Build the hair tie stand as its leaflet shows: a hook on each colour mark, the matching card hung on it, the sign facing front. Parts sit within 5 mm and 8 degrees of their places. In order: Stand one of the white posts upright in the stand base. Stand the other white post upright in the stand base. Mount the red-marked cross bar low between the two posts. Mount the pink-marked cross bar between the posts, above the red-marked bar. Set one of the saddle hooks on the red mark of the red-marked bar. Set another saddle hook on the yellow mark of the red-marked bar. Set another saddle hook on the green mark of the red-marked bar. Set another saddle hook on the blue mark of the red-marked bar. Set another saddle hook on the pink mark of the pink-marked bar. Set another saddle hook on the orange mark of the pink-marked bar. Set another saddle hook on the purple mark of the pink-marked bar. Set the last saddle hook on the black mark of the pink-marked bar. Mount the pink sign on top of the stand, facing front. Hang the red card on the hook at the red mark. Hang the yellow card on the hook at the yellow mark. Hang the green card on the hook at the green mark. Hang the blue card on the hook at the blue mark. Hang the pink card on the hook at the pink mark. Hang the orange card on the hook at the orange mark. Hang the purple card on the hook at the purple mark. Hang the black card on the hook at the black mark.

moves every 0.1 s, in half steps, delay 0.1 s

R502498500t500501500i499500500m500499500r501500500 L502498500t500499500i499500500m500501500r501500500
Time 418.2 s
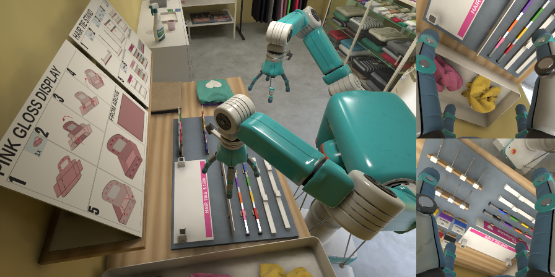C546 R553637445500600500490500400126t500427623i572500623m500572623r428500623e594596503 L510638347500600500511500599126t500573623i573500623m500427623r427500623e564599301

R502496500t500509500i491500500m500491500r509500500 L504496509t500491500i491500500m500509500r509500500
Rt500512500i488500500m500488500r512500500 L506496521t500488500i488500500m500512500r512500500
Rt500511499i489500499m500489499r511500499 L510496539t500489500i489500500m500511500r511500500
Rt500508499i490500499m500490499r510500499 L511496555t500492500i489500500m500511500r511500500
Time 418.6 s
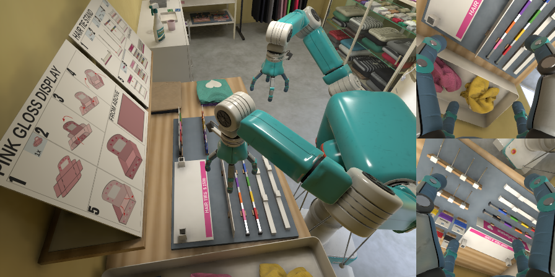C546 R553636444500600500490500400111t500438624i562500624m500562624r438500624e594596503 L511638351500600500511500599112t500563623i563500624m500437624r437500624e564598302

Rt500506500i489500500m500489500r511500500 L513496563t500494500i489500500m500511500r511500500
Rt500505500i488500500m500488500r512500500 L513496565t500495500i489500500m500511500r511500500
Rt500505500i488500500m500488500r512500500 L513496552t500495500i489500500m500511500r511500500
Rt500506500i488500500m500488500r512500500 L510496539t500494500i489500500m500511500r511500500
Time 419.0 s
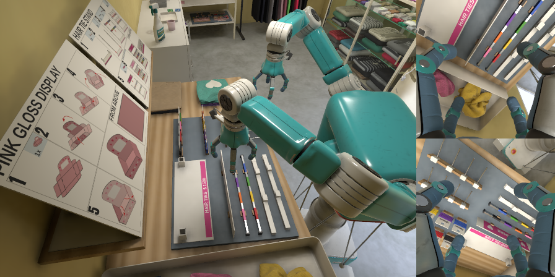C546 R553636445500600500490500400090t500446623i549500623m500549623r451500623e594596503 L513637364500600500511500599091t500555624i550500623m500450623r450500623e562598311

Rt500508500i488500500m500488500r512500500 L506498521t500492500i489500500m500511500r511500500
Rt500509500i488500500m500488500r512500500 L504498507t500491500i488500500m500512500r512500500
Rt500509500i488500500m500488500r512500500 Lt500491500i488500500m500512500r512500500
Rt500511500i495500500m500495500r505500500 L502496500t500491500i489500500m500511500r511500500
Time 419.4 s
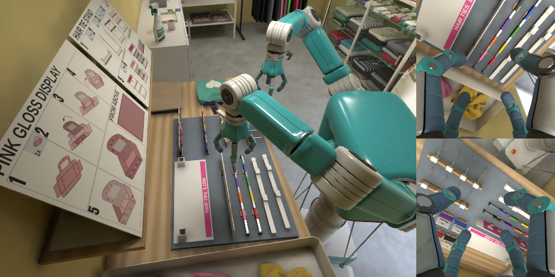C546 R553636444500600500490500400067t500455623i536500623m500536623r464500623e594596503 L514638368500600500511500599069t500545624i537500624m500463624r463500624e561598315

Rt500512500i495500500m500495500r505500500 Lt500488500i494500500m500506500r506500500
Rt500512500i496500500m500496500r504500500 Lt500487500i496500500m500504500r504500500
R502496500t500503499i493500498m500493498r507500498 Lt500496499i492500498m500508498r508500498
R504494499t500511496i479500492m500479492r521500492 L504494499t500489496i480500493m500520493r520500493
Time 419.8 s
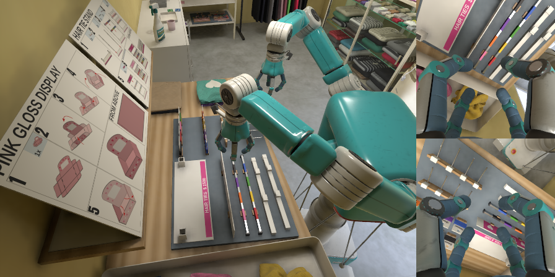C546 R553636444500600500490500400047t500469623i529500623m500529623r471500623e594596503 L514637368500600500511500599047t500531624i529500624m500471624r471500624e561598315

Rt500503499i496500499m500496499r504500499 Lt500497500i501500500m500499500r499500500
Rt500511497i489500496m500489496r511500496 Li506500502m500494502r494500502
Rt500498502i510500504m500510504r490500504 Li510500503m500490503r490500503
hold
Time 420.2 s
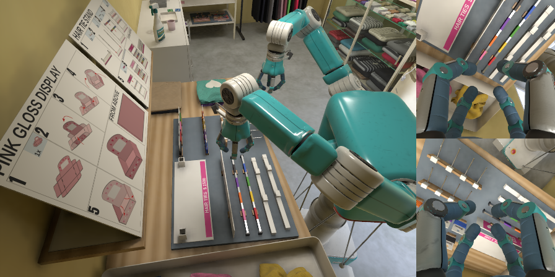C546 R553636444500600500490500400027t500477620i517500619m500517619r483500619e594596503 L514637368500600500511500599039t500527623i525500623m500475623r475500623e561597315

L502496500
R504490499t500498501e493504504 L502490500
R504482499e485504507 L502480502e498492498
R502472502e483498506 L504472501e493488497
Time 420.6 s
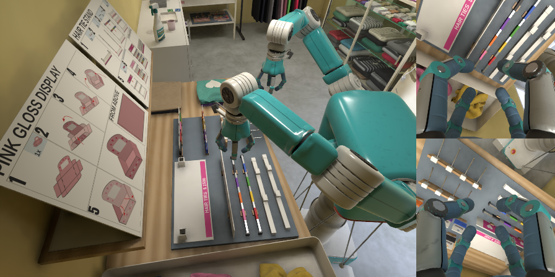C546 R553635444500600500491500400041t500472623i527500623m500527623r473500623e593596503 L514636368500600500511500599042t500528623i528500623m500472623r472500623e561597315

R502464500e485488505 L504464499e493480495
R504454499e486480503 L502454498e495472497
R504448499e488476500 L502448500e496468501
R502444500e487474498 L502446500e499466504
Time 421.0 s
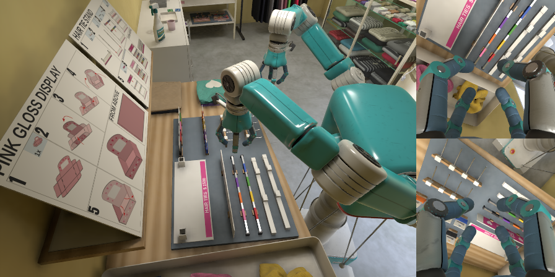C546 R554626444500600500490500400042t500472623i527500623m500527623r473500623e590594504 L514627368500600500511500599042t500528623i528500623m500472623r472500623e560592314

R500448500e489472498 L502448500e499464504
R502454500e492470500 L502452500e498466502
R502456500e494470499 L502456500e498466500
R502456500e494470499 L502456502e498464500
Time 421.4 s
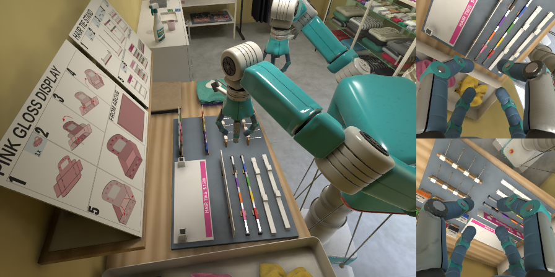C546 R554616444500600500490500400042t500472623i527500623m500527623r473500623e588588503 L514617368500600500511500599042t500528623i528500623m500472623r472500623e560585315

R502454500e494468499 L502454500e498464500
R502454500e496466499 L502454500e500462500
R502454500e496468499 L502454500e500462502
R502456500e494470499 L502458500e498466500
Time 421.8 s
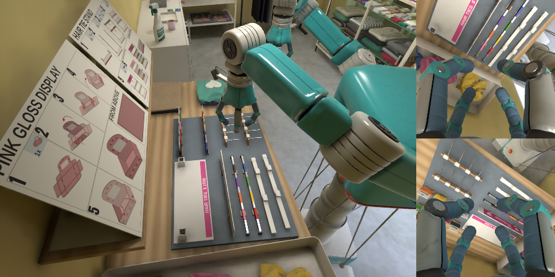C546 R553606444500600500490500400042t500472623i527500623m500527623r473500623e586580503 L514607368500600500511500599042t500528623i528500623m500472623r472500623e560577316

R502458500e494470499 L502458500e498466500
R502460500e496468499 L502458500e498464500
R502458500e496468499 L502456500e498464500
R502456500e494470499 L502458502e498464500
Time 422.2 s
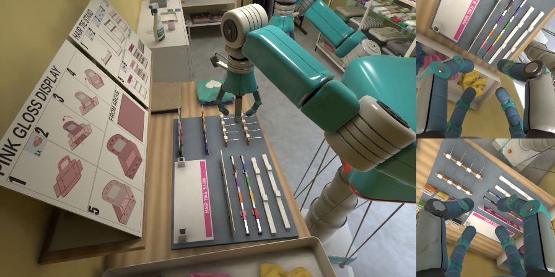C546 R553598444500600500490500400042t500472623i527500623m500527623r473500623e585573503 L514598368500600500511500599042t500528623i528500623m500472623r472500623e559569316

R502454500e493468497 L502456500e498464502
R502458500e494470499 L502456500e498466500
R502460500e494470499 L502458500e498466500
R502460502e494472499 L502458500e498466500
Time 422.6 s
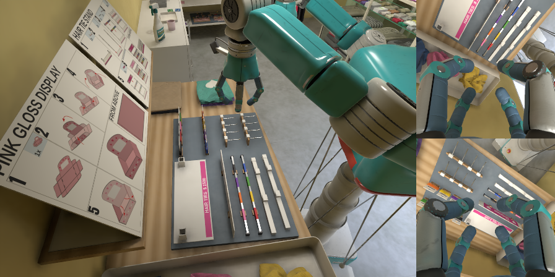C546 R553589444500600500490500400042t500472623i527500623m500527623r473500623e584567502 L514589368500600500511500599042t500528623i528500623m500472623r472500623e559561316

R502460502e491474498 L502460500e496468501
R502458500e491474498 L502460500e496468501
R502462498e491474498 L502462500e496470499
R502470500e492478500 L502468500e495472495
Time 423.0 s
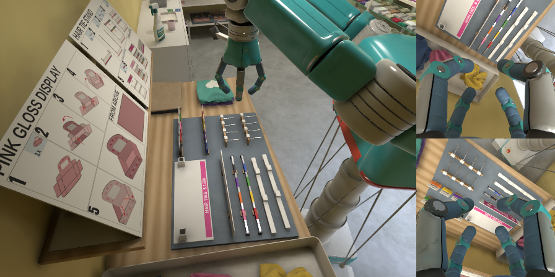C546 R553580445500600500490500400042t500472623i527500623m500527623r473500623e582560502 L514581368500600500511500599042t500528623i528500623m500472623r472500623e558554316

R504480499e494484501 L502480500e493482495
R504490499 Le495496497
R502496500
hold
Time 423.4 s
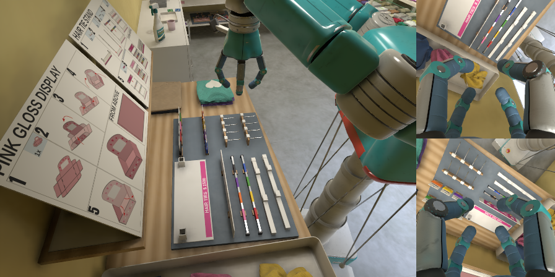C546 R553577444500600500490500400042t500472623i527500623m500527623r473500623e581557502 L514578368500600500511500599042t500528623i528500623m500472623r472500623e557550315

hold
hold
hold
B501500505
B502500515
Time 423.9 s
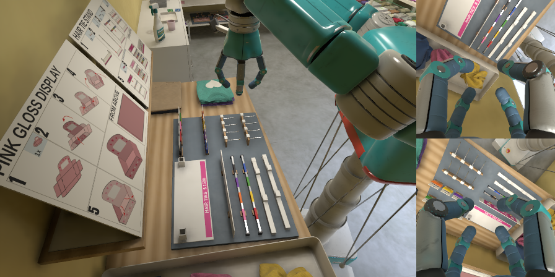C546 R553577444500600500490500400042t500472623i527500623m500527623r473500623e581557502 L514578368500600500511500599042t500528623i528500623m500472623r472500623e557550315

L502496500 B503500529
L504496497 B505501541
R502496498 L503496495 B506503550
R497498496 B507504557
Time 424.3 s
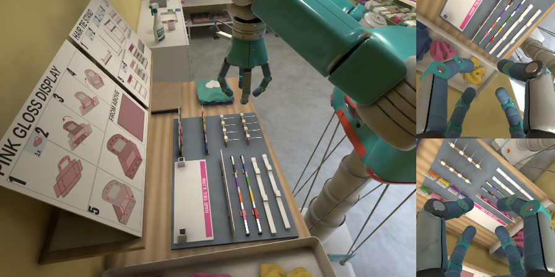C546 R547577437500600500500500400042t500472623i527500623m500527623r473500623e571557498 L516578357500600500501500600042t500528623i528500623m500472623r472500623e562550310

B508506563
B509508565
B510511565
B510514564
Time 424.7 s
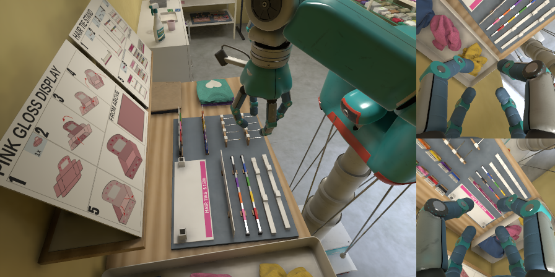C546 R535577417500600500522500402042t500472623i527500623m500527623r473500623e546557483 L522578332500600500479500598042t500528623i528500623m500472623r472500623e577550297

B510516562
B509519557
L504496499 B509522551
R502496502 B509524545
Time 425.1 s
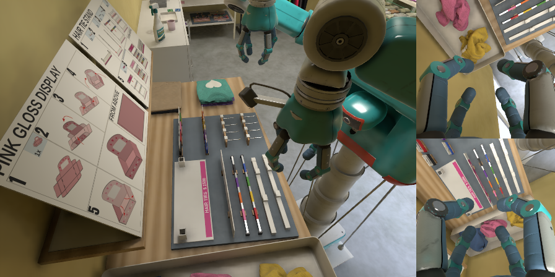C546 R526577394500600500544500410042t500472623i527500623m500527623r473500623e522557461 L533578309500600500457500591042t500528623i528500623m500472623r472500623e595550287

B509527538
L498498502 B509529531
B509530523
B508532509
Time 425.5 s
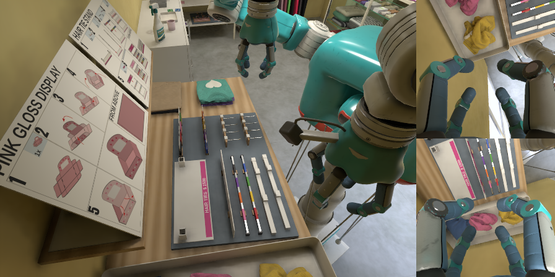C546 R524577378500600500557500418042t500472623i527500623m500527623r473500623e509557442 L544578295500600500444500583042t500528623i528500623m500472623r472500623e609550283

R501498504 B506533497
hold
hold
hold
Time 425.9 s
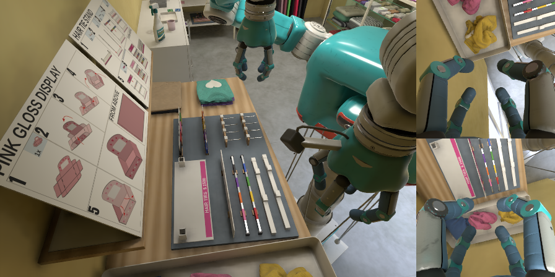C546 R523577378500600500557500418042t500472623i527500623m500527623r473500623e506557439 L543578294500600500444500583042t500528623i528500623m500472623r472500623e610550282

hold
hold
hold
hold
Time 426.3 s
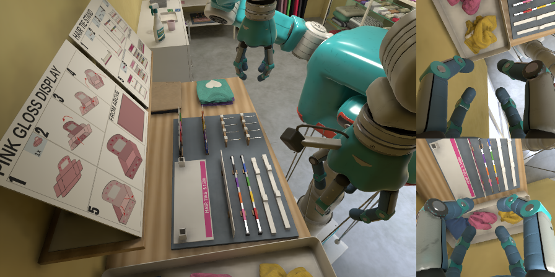C546 R523577377500600500557500418042t500472623i527500623m500527623r473500623e507557439 L543578294500600500444500583042t500528623i528500623m500472623r472500623e610550282

hold
hold
R502500502 B500500500
R509516502500498500500e500500510
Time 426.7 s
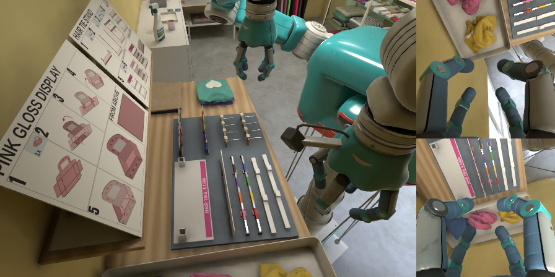C546 R523577378500600500557500418042t500472623i527500623m500527623r473500623e507557439 L543578294500600500444500583042t500528623i528500623m500472623r472500623e610550282

R521538502498496500500e500498518
R523562503498496500500e500498529 L503496504
R525584503498496500500e493512528 L496498503
R531594504496494501500e487532515
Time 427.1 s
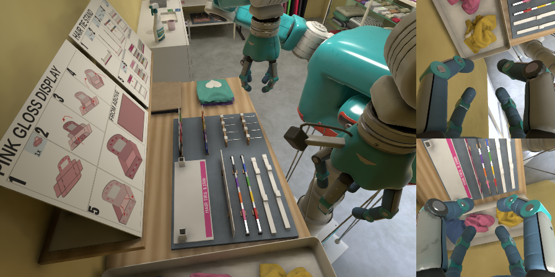C546 R527588378500600499559499420042t500472623i527500623m500527623r473500623e507557443 L543578294500600500444500583042t500528623i528500623m500472623r472500623e610550282

R537596501496492499500e484540503
R539598500498492498500 L506496501
R536598499498492500500
R536598499496492501500
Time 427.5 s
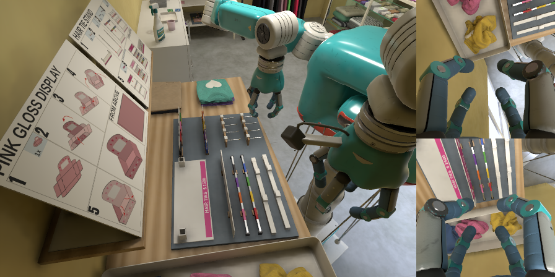C546 R534610378500600497564497423042t500472623i527500623m500527623r473500623e504564445 L543578294500600500444500583042t500528623i528500623m500472623r472500623e610550282

R537598501496492501500e486564480
R537598503498492500500e486566480
R537598503498492500500e490562480
R535598501496494501500e494562479
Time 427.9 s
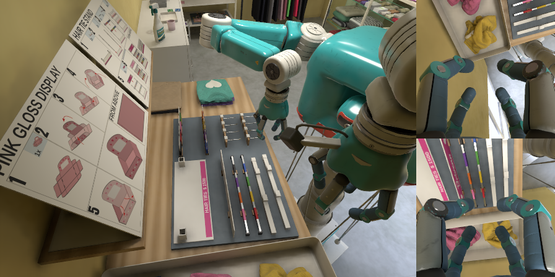C546 R542632378500600495568496427042t500472623i527500623m500527623r473500623e501577440 L543578294500600500444500583042t500528623i528500623m500472623r472500623e610550282

R535600501496494501500e497564476
R535600503496492501500
R535600503498492500500
R533598501498492500500
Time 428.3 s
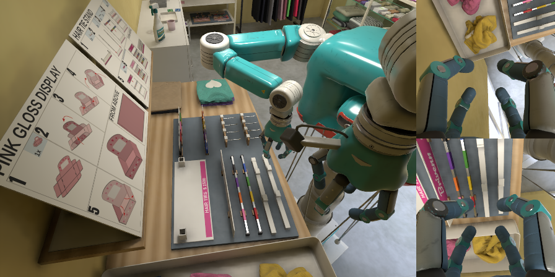C546 R549654378501600492572494431042t500472623i527500623m500527623r473500623e500591435 L543578294500600500444500583042t500528623i528500623m500472623r472500623e610550282

R533600501496492501500
R533600503496492501500
R529598502496494501500
R521594502498496500500
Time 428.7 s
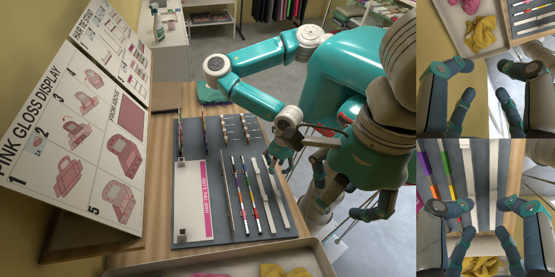C546 R556676378501600491576493435042t500472623i527500623m500527623r473500623e502608431 L543578294500600500444500583042t500528623i528500623m500472623r472500623e610550282

R513588503
R507568503498498500500
R502546502
R500522502
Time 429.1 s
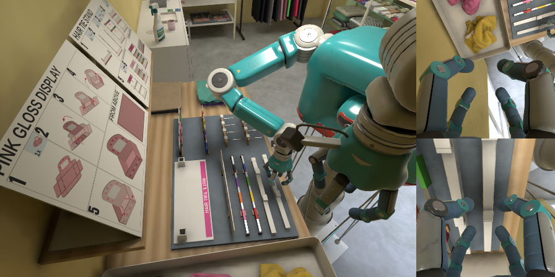C546 R559694378502599489577492437042t500472623i527500623m500527623r473500623e506621431 L543578294500600500444500583042t500528623i528500623m500472623r472500623e610550282

hold
hold
hold
R504512499
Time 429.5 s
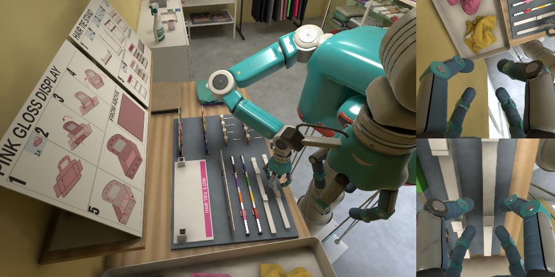C546 R559696378502599489577492437042t500472623i527500623m500527623r473500623e507623432 L543578294500600500444500583042t500528623i528500623m500472623r472500623e610550282

R505530497
R508542498
R506544499
R504536499
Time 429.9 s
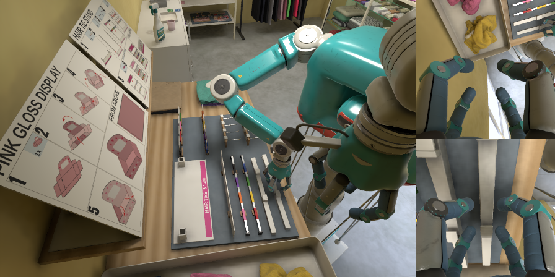C546 R560703378502599489577492437042t500472623i527500623m500527623r473500623e509626431 L543578294500600500444500583042t500528623i528500623m500472623r472500623e610550282

R502526500
R502512502
hold
hold
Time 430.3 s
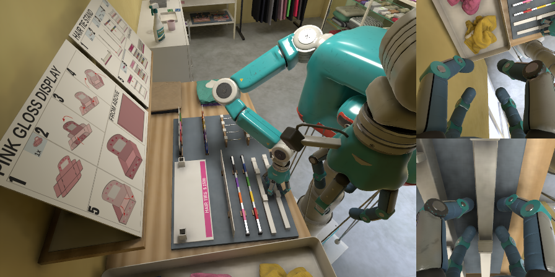C546 R560708377502599489577492437042t500472623i527500623m500527623r473500623e511630431 L543578294500600500444500583042t500528623i528500623m500472623r472500623e610550282

hold
Rt500508500i492500500m500492500r508500500
Rt500504499i496500499m500496499r504500499
Rt500512496i483500493m500483493r517500493
Rt500504500i495500500m500495500r505500500
Rt500499501i502500501m500502501r498500501
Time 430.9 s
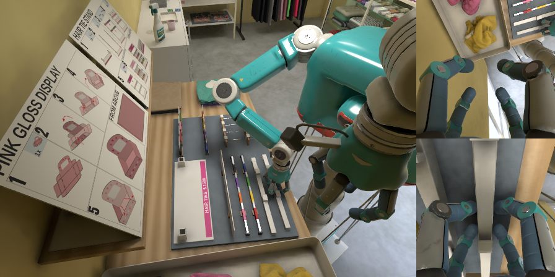C546 R560708377502599489577492437028t500479622i520500622m500520622r479500622e511630431 L543578294500600500444500583042t500528623i528500623m500472623r472500623e610550282

Rt500508497i488500495m500488495r513500495
Rt500518489i474500483m500473483r527500483
Rt500524485i467500476m500467476r534500475
Rt500522486i469500478r532500477
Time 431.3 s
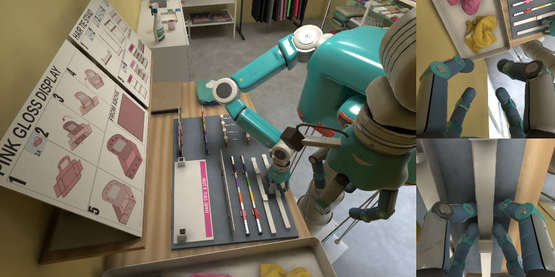C546 R560708377502599489577492437024t500481622i518500621m500518621r481500622e511630431 L543578294500600500444500583042t500528623i528500623m500472623r472500623e610550282

Rt500521487r532500477
hold
hold
R500478502
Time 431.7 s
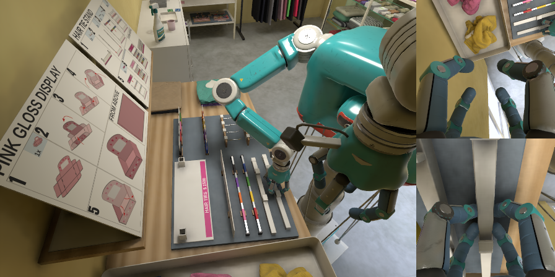C546 R560708377502599489577492437023t500482621i518500621m500518621r482500621e511630431 L543578294500600500444500583042t500528623i528500623m500472623r472500623e610550282

R498456502
R493432497501494504500
R484418493500488512500
R466418483501478524500
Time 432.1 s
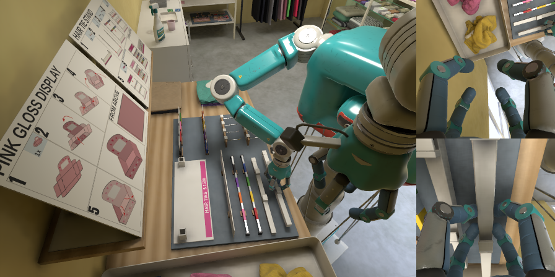C546 R559700377501599489578493438023t500482621i518500621m500518621r482500621e509625431 L543578294500600500444500583042t500528623i528500623m500472623r472500623e610550282

R450424474503470534500
R440430465504464540500e493420444
R435434464506462542500
R433438463511464543500
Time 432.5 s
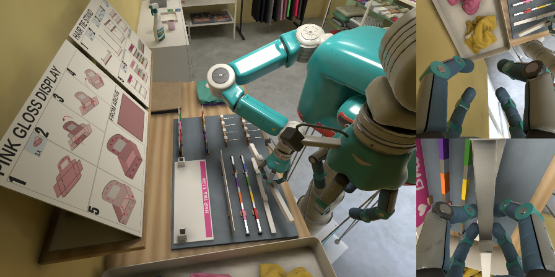C546 R548684372480597488589513456023t500482621i518500621m500518621r482500621e505610422 L543578294500600500444500583042t500528623i528500623m500472623r472500623e610550282

R431438461513466544500
R428440460515466544500
R428442460517466543500
R426446458521468543500
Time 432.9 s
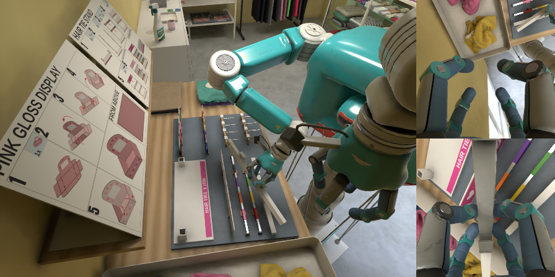C546 R532671363453587488588545483023t500482621i518500621m500518621r482500621e507595412 L543578294500600500444500583042t500528623i528500623m500472623r472500623e610550282

R424448456523472544500
R422450457525474544500
R422454457527474543500
R422458457529476543500
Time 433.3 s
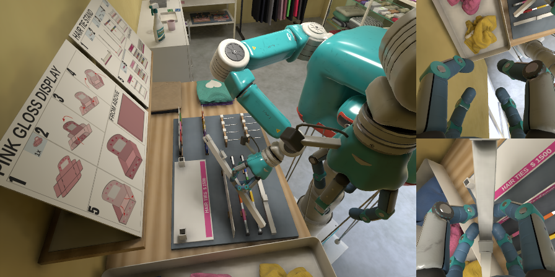C546 R515660354430570488569571512023t500482621i518500621m500518621r482500621e511584405 L543578294500600500444500583042t500528623i528500623m500472623r472500623e610550282

R422462457531480543500
R421466455533482542500
R419470455536484544500
R419476455536488544500t500520488i469501478r532501476
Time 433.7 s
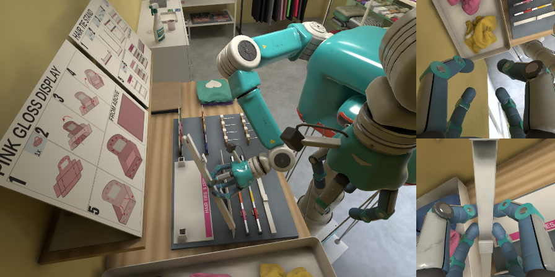C546 R496652344413547489540583540023t500482621i518500621m500518621r482500621e516579397 L543578294500600500444500583042t500528623i528500623m500472623r472500623e610550282

R420484457535490542500
R426498460534492538500
R435512464532494534500
R461526479521496522500e515570485
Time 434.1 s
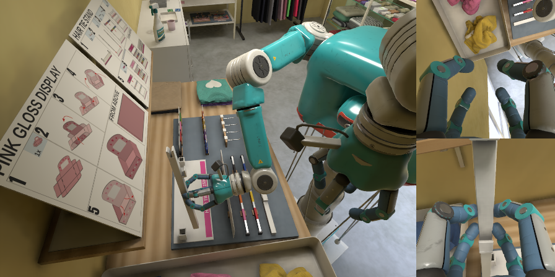C546 R478649334403521491510576564023t500482621i518500621m500518621r482500621e523585389 L543578294500600500444500583042t500528623i528500623m500472623r472500623e610550282

R487532495508498509500i469501478r532501476e500558502
R498522502502500502500i469501478r532501476e498536502
R502506502i469501478m500468476r532501476e498516502
Ri469501478r532501476e498504502
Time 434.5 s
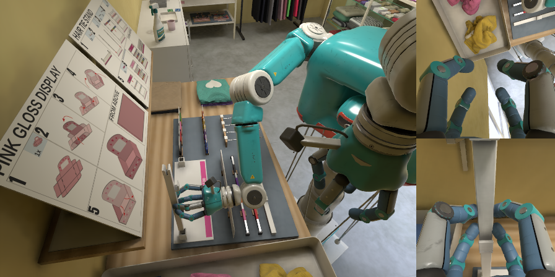C546 R472655331401512491501570571023t500482621i518500621m500518621r482500621e525597387 L543578294500600500444500583042t500528623i528500623m500472623r472500623e610550282

Ri469501478r532501476
Ri469502478r532502476
R502506502498498500500i469502478r532502476
R502514502i469502478r532502476
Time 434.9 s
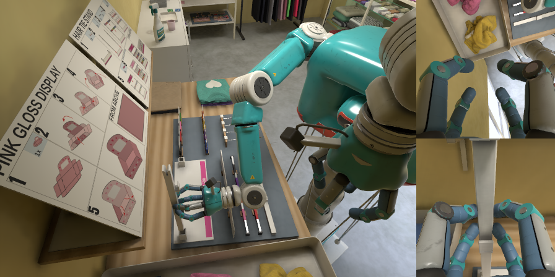C546 R472655331401512491502570571023t500482621i518500621m500518621r482500621e525597387 L543578294500600500444500583042t500528623i528500623m500472623r472500623e610550282

R503518504498498498500i469502478r532502476
R501518504i469502478r532502476
R500516502i469502478r532502476
R502512502i469502478r532502476
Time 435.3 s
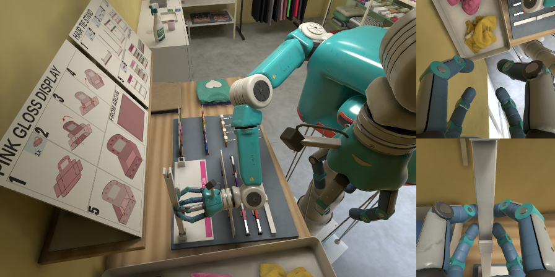C546 R472659331401512489501571570023t500482621i518500621m500518621r482500621e525600388 L543578294500600500444500583042t500528623i528500623m500472623r472500623e610550282

R502510502t500519488i469502478r532502476
R502508502i469502478r532502476
Ri469502478r532502476
Ri469502478r532502476
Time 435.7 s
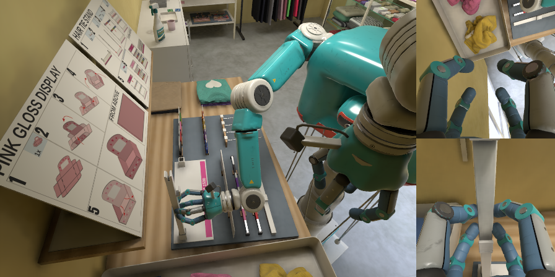C546 R472662331401512489501571570023t500482621i518500621m500518621r482500621e526603388 L543578294500600500444500583042t500528623i528500623m500472623r472500623e610550282

R500496502i469502478r532502476
Ri469502478r532502476
Rt500519489i469502478m499468476r532502476
Ri469502478m499468476r532502476
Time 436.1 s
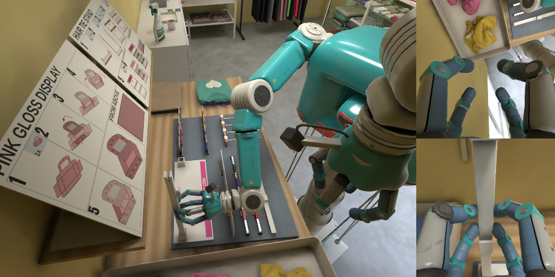C546 R472662331401512489501571570023t500482621i518500621m500518621r482500621e526603388 L543578294500600500444500583042t500528623i528500623m500472623r472500623e610550282

R502502502i469502478m499468476r532502476
R502514502i469502478m499468476r532502476
R502524502i469502478m499468476r532502476
R502528500i469502478m499468476r532502476e507538505
